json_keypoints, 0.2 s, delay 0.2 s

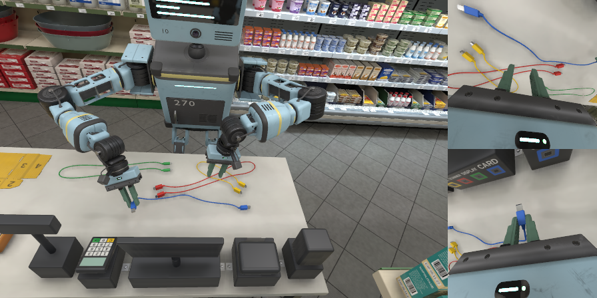R 565 -192 934, 44 33 -84, 18 -94 -28, 15. L 471 92 998, 5 -22 -98, 16 -96 22, 34. Base. Camera 1047 46 1665, -73 8 -68, 3 100 9
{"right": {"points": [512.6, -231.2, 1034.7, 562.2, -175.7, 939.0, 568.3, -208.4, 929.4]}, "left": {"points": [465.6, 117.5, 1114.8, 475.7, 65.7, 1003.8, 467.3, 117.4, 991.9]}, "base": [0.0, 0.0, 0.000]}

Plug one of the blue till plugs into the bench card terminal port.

{"right": {"points": [544.5, -280.0, 1033.9, 603.1, -262.1, 930.2, 603.8, -282.1, 929.1]}, "left": {"points": [465.2, 110.4, 1126.8, 467.0, 81.3, 1007.3, 465.5, 135.0, 1006.3]}}
